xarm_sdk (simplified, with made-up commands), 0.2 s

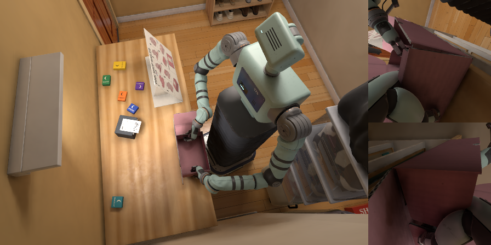R 376 -46 27, 63 -31 -71, 37 93 -7, 0, tips 10 30 104, 17 39 104, 2 41 104. L 429 178 26, 48 -6 -87, 20 98 4, 5, tips 11 -34 102, 17 -51 104, 4 -52 105. Base. Camera 539 344 1300, -14 -35 -93, -90 43 -2
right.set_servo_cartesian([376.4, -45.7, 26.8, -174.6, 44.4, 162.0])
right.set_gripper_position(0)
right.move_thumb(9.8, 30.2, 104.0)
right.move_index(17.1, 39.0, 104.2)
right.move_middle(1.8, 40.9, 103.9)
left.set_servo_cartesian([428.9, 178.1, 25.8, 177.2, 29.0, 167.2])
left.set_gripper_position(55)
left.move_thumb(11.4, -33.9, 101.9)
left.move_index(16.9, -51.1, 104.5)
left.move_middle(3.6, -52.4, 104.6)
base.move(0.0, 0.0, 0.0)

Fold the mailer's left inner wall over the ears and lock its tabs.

right.set_servo_cartesian([377.9, -46.6, 18.3, -174.1, 45.7, 162.4])
right.move_thumb(16.7, 61.0, 88.1)
right.move_index(15.4, 20.1, 92.8)
right.move_middle(4.1, 33.3, 99.4)
left.set_servo_cartesian([431.8, 180.1, 13.5, 178.8, 30.1, 167.0])
left.set_gripper_position(0)
left.move_thumb(14.5, -39.4, 99.7)
left.move_index(16.7, -42.6, 101.9)
left.move_middle(3.7, -48.5, 103.6)
base.move(0.2, 0.1, 0.0)
